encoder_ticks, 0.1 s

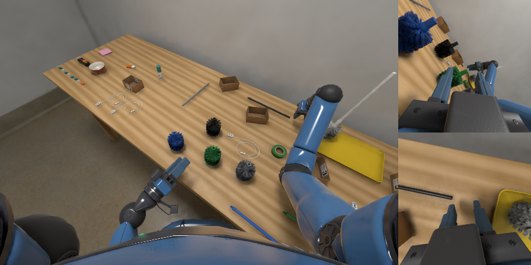R joints 28 34 89 1 -100 -13, 615 -498 896, 35 -17 -92, -28 -96 7, 36. L joints -9 -44 140 84 -31 -28, 347 59 957, 77 -64 4, -40 -44 80, 46. Torso joints 576. Base. Head 0 55. Camera 102 0 1492, 57 0 -82, 0 -100 0
2369,2433,3062,2061,908,1905,36,1947,1550,3639,2999,1698,1728,46,576,0,0,2048,2047,2674

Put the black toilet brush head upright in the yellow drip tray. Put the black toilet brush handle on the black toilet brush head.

2374,2459,3026,2119,897,1823,36,1946,1627,3647,2871,1635,1719,46,576,0,0,2048,2046,2674
